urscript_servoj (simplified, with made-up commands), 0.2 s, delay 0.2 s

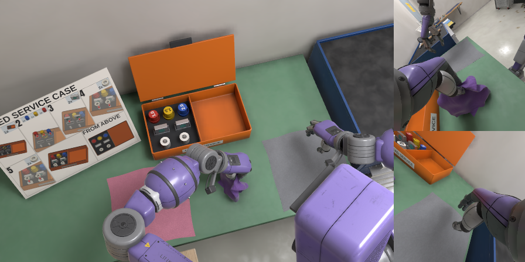R joints 113 79 -117 138 36 -59 75, 394 -251 107, 2 0 -100, 100 2 2, 44, tips 15 29 124, 21 88 125, 4 88 125, -10 40 66. L joints 102 39 -104 105 108 -44 -45, 401 17 79, 0 -2 -100, 14 99 -2, 0, tips 14 -36 125, 18 -52 126, 5 -51 127, -12 -48 122. Torso joints 494. Base. Camera 69 255 1300, 39 -13 -91, -38 -93 -3
right: servoj([1.9726, 1.3826, -2.0393, 2.4057, 0.6352, -1.0382, 1.3053])
right: rq_move(138)
right: set_thumb([0.015, 0.029, 0.124])
right: set_index([0.021, 0.088, 0.125])
right: set_middle([0.004, 0.088, 0.125])
right: set_ring([-0.010, 0.040, 0.066])
left: servoj([1.7774, 0.6784, -1.8138, 1.8253, 1.8893, -0.7618, -0.7857])
left: rq_move(255)
left: set_thumb([0.014, -0.036, 0.125])
left: set_index([0.018, -0.052, 0.126])
left: set_middle([0.005, -0.051, 0.127])
left: set_ring([-0.012, -0.048, 0.122])
set_torso([0.494])
set_base([0.000, 0.000, 0.0000])

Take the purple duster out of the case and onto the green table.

right: servoj([1.9739, 1.3834, -2.0385, 2.4069, 0.6361, -1.0391, 1.3047])
right: set_index([0.021, 0.087, 0.125])
left: servoj([1.7559, 0.6741, -1.8437, 1.8056, 1.8876, -0.7273, -0.8194])
left: set_thumb([0.018, -0.063, 0.115])
left: set_index([0.020, -0.037, 0.120])
left: set_middle([0.005, -0.042, 0.122])
left: set_ring([-0.012, -0.047, 0.121])
set_base([0.000, 0.000, 0.0002])
